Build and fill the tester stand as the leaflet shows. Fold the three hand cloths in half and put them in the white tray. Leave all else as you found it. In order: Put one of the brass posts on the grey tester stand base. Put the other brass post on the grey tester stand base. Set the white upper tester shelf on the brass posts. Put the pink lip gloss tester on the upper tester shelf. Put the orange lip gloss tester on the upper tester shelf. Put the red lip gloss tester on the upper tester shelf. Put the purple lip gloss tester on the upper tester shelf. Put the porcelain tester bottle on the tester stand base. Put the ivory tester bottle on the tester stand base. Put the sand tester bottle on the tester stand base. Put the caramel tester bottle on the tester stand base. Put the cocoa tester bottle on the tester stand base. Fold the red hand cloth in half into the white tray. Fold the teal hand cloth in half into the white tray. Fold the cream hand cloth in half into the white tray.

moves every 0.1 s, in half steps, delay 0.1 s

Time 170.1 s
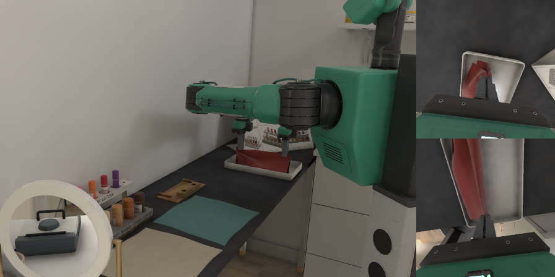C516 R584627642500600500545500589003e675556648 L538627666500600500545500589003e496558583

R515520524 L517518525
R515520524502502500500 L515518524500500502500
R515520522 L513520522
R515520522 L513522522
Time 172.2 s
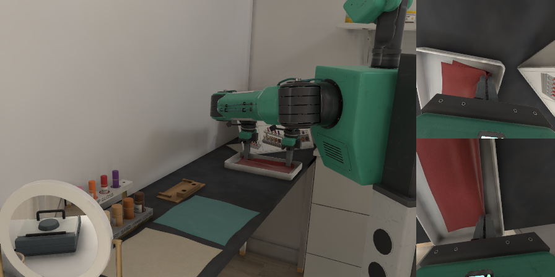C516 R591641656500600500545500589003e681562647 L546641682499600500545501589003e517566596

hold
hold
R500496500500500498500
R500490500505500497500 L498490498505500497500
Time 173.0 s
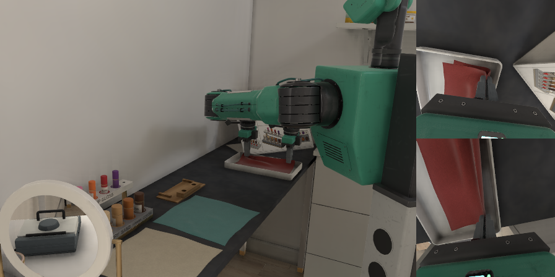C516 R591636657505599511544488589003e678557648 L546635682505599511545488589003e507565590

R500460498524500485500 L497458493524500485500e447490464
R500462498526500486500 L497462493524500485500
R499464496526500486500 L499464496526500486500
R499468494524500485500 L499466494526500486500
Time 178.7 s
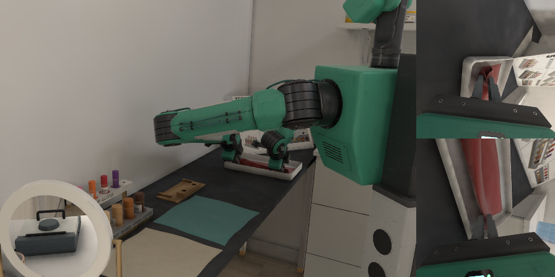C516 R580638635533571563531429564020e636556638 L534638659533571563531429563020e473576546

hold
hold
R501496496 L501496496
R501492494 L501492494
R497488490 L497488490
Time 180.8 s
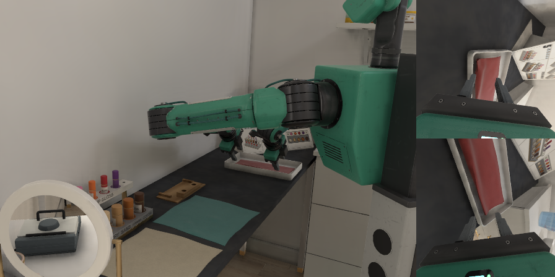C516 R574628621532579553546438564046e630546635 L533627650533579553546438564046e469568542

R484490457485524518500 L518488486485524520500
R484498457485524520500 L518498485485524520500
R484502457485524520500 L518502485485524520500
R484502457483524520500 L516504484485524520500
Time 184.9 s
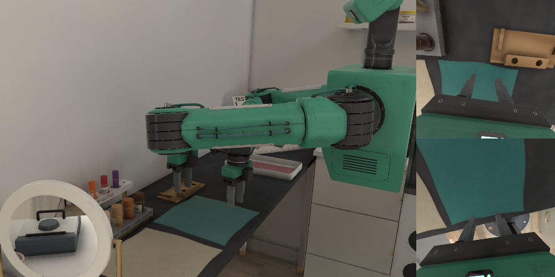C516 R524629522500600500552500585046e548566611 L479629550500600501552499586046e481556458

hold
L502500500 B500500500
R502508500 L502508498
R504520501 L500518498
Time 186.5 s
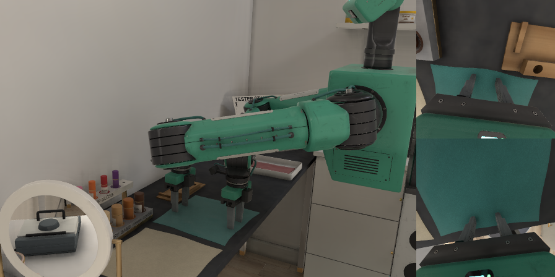C516 R524645522500600500551500586046e550574610 L478644547500600500551501586046e482564459

hold
hold
R502502500500500502490 L502500500500500500490
R502502500500500502490 L502502500500500500490
R502502500500500500490 L502502500500500500490
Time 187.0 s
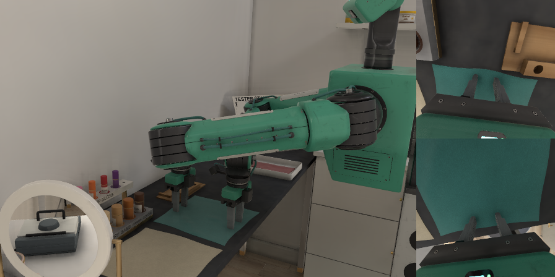C516 R524645522500600500551500586036e550574610 L478644547499600500551501586036e482564459

R502502500500500500490 L502502500500500498490
R502502500500500500490 L502502500500500498490
R502502500500500500490
R502502500500500500490
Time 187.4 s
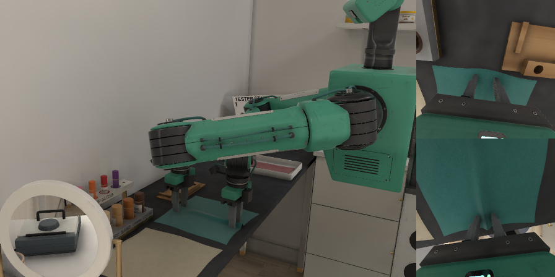C516 R524645522500600500551500586018e549574610 L478644547500600500551500586027e482564459

R502502500500500502491 L504502503500500500490
R502502502500500502491 L504502503500500500490
R502502502500500500495 L502502500502500500491
L502502500502500500491
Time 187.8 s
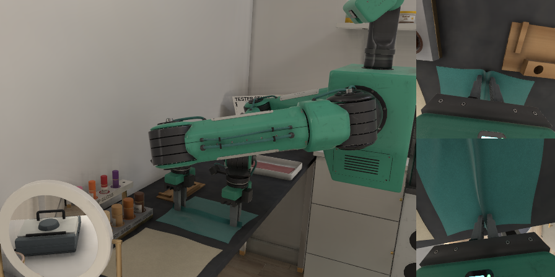C516 R524645522500600500551500586003e550574610 L478644547500600500551500586009e482564459

L502502500500500500495
hold
hold
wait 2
R502496500 L502494500e499494506
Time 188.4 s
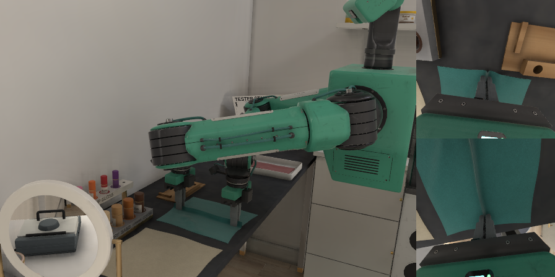C516 R524645522500600500551500586003e550574610 L478644548500600500551500586003e482564459

R502486500 L502486500e498486502
R502474500 L502474500
R504466501 L502464500
R504456501 L502454500
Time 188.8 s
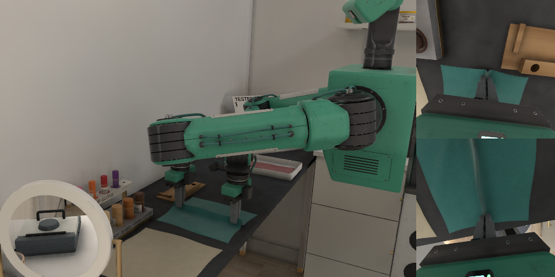C516 R524640522500600500551500586003e549572610 L478640547500600500551500586003e482561458

R502450502 L502450500
R502444500 L502446500
R502442500 L502442500
R502440500 L502440500
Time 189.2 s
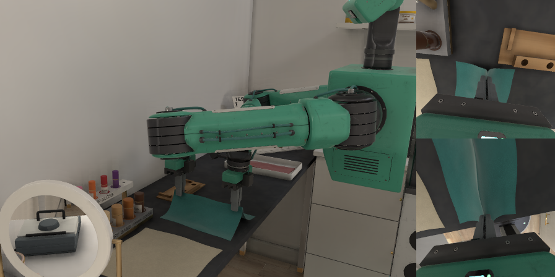C516 R524629522500600500551500586003e548565611 L478628547500600500551500586003e481556456

R502442500 L502442500
R504444501 L502442500e498468500
R504446501 L502446500
R504450503 L502450500
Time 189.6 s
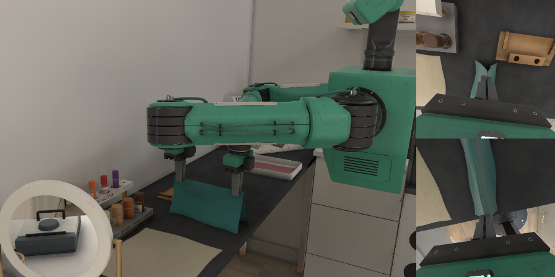C516 R524617522500600500551500586003e547560612 L478617547500600500551500586003e481549455

R502454500 L502454502
R502462500 L502462500
R502464500 L502466500
R502472500 L502470500
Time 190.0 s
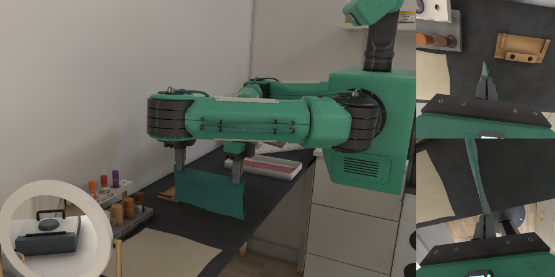C516 R524608522500600500551500586003e547555612 L478607547500600500551499586003e481546455

R504476501 L502474502
R502480500 L502480500
R502486500 L502486500
hold
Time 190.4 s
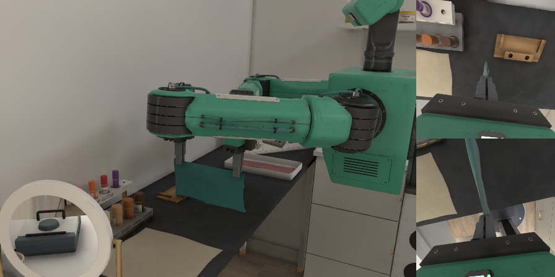C516 R524604522500600500551500586003e547553612 L478604547500600500551500586003e481544455

R504496501
L504498503
hold
hold
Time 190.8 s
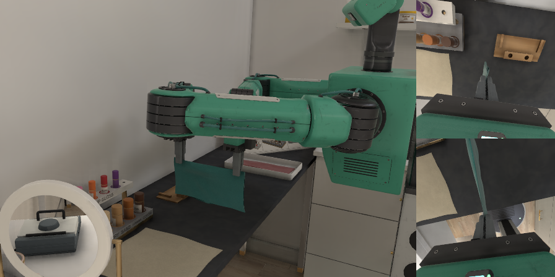C516 R524604522500600500551500586003e547552612 L478604547500600500551500586003e481544455

L502498500500500502500
hold
hold
hold
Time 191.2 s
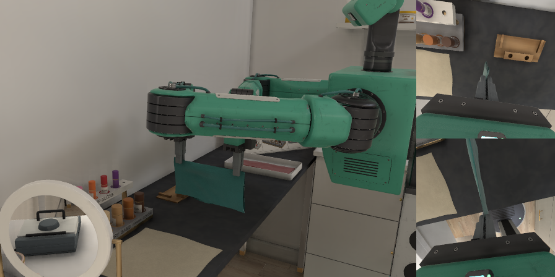C516 R524604522500600500551500586003e547552612 L478604547500600500551500586003e481544455

hold
B500500497
B500500488
B500500474
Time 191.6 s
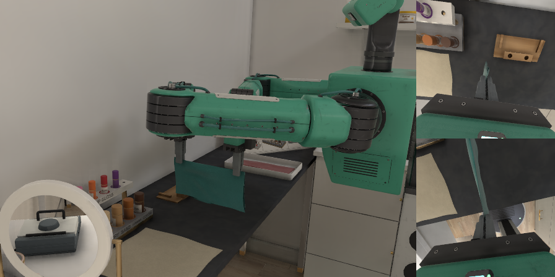C516 R524604524500600501552500585003e548552613 L478604549500600500552500585003e481544457

B500500461
R504498503498502500500 B500500448
B500500438
B500500431
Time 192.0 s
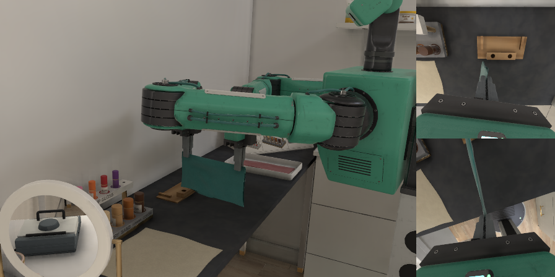C516 R527604539500600500565500576003e564553624 L486604571500600500564500577003e474544479

B500500427
B500500426
B500500428
B500500433
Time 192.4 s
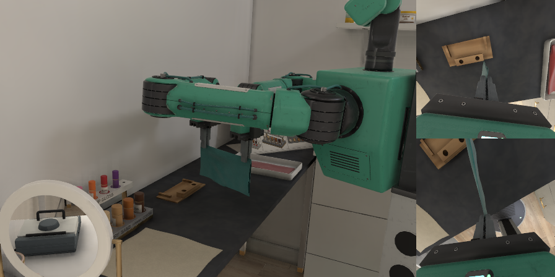C516 R535604559500600500580500561003e590553634 L502604600500600500579500561003e471544513

B500500440
B500500451
B500500464
B500500478
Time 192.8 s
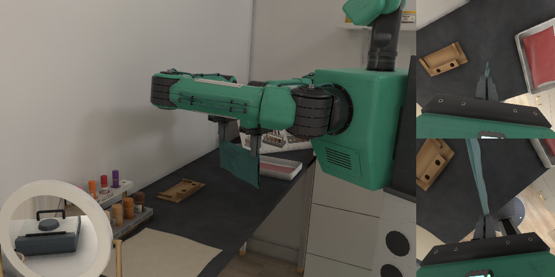C516 R544604572500600500588500548003e608553638 L517604617500600500588500548003e473544536

hold
hold
hold
hold
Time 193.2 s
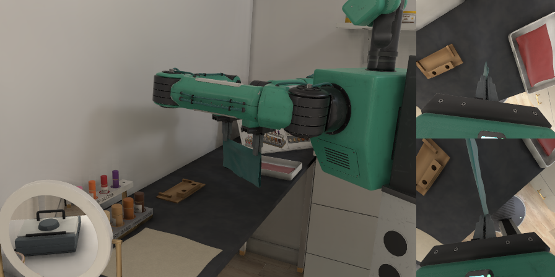C516 R544604573500600500588500547003e611553638 L518604619500600500588500547003e473544538

hold
hold
hold
hold
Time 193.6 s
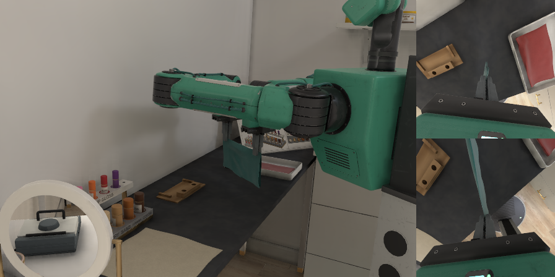C516 R545604573500600500588500547003e611553638 L518604619500600500588500547003e473544538

hold
hold
hold
hold
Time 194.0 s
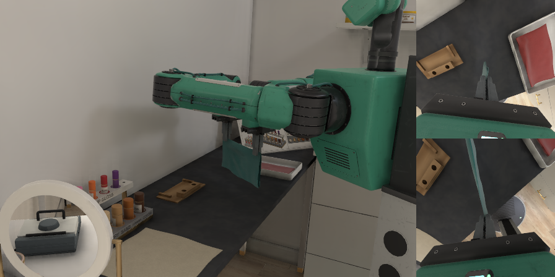C516 R544604573500600500588500547003e610553638 L518604619500600500588500547003e473544538

hold
hold
hold
hold
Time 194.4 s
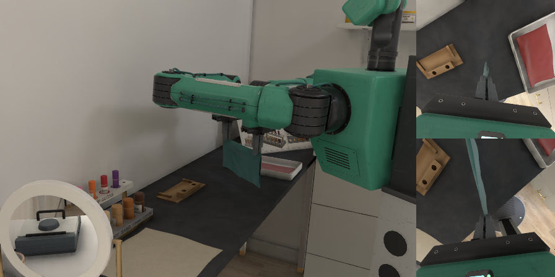C516 R544604573500600500588500547003e610553638 L518604619500600500588500547003e473544538

hold
hold
hold
hold
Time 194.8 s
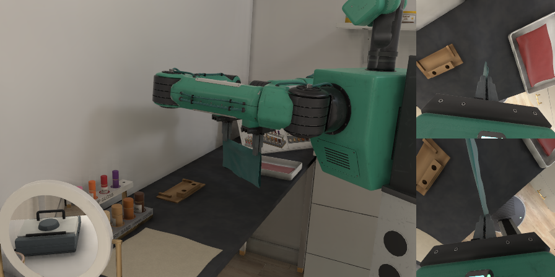C516 R544604573500600500588500547003e610553638 L518604619500600500588500547003e473544538

hold
hold
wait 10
R507498505500498498500 L505498505500498498500
R512498514503496496500 L506498511503496496500
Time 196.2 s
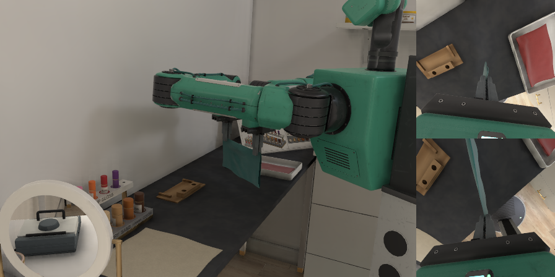C516 R545604574501600500588500547003e611553638 L518604619501600500588499548003e473544538

R517498523505496495500 L510498518505496495500
R522498529505494493500 L511498522505494493500
R527498538505492491500 L514496528505490491500
R530498545508490489500 L517496535508488489500
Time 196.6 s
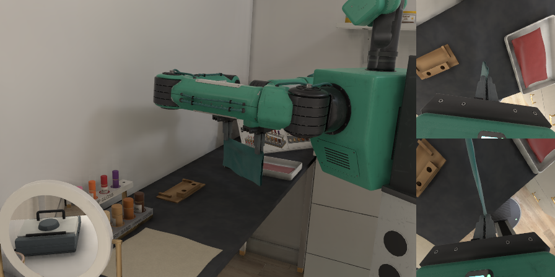C516 R548604579505600503586494551003e614551641 L520604623505600503586494551003e474546540

R537498554510488487500 L518498541510488487500
R540498558510486485500 L520498545510488485500
R541498563511484483500e530456517 L521498548510486485500
R541498565513484484500e528446514 L523498550512484486500e509514522
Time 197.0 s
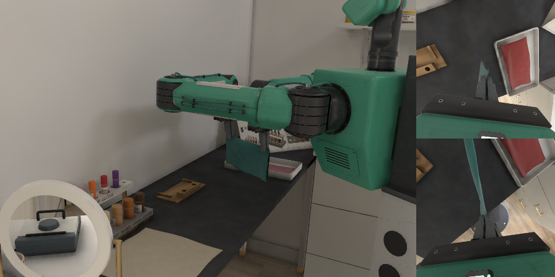C516 R555604591514598510580483558003e620545644 L523604633514598511580482558003e476549543

R541496565512486486500e529454512 L523498548512484486500
R541498565512486486500e527446508 L523498548513486484500
R541498567514486486500e529452508 L523500548514486486500
R539498566514486486500 L523498548514484486500
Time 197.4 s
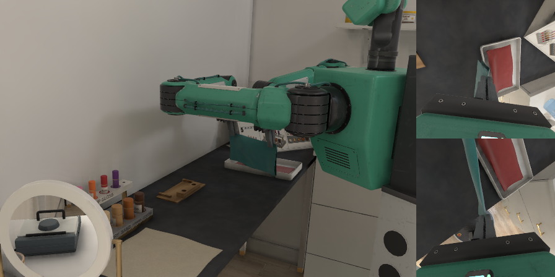C516 R564604605523595521570468564003e626534647 L528604643523595521570468564002e478552547

R541500565514484486500e527476508 L523498548514484486500
R541500565514484486500e524456502 L524498546514486486500
R539498566514486488500e526458502 L526500546516486486500
R537498566516486488500e527474506 L526500546516484488500
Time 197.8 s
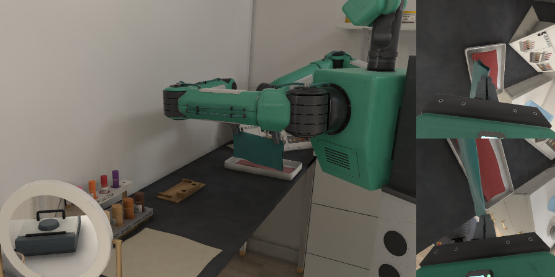C516 R573605622530589535557454568003e632526648 L533604655530588536557453567002e480557550

R539502564516486488500e525488508 L524502546516484488500
R539502564516486488500 L524500546516486488500
R537500564516486488500 L524500544516486488500
R535500562516486488500 L524500542516486490500
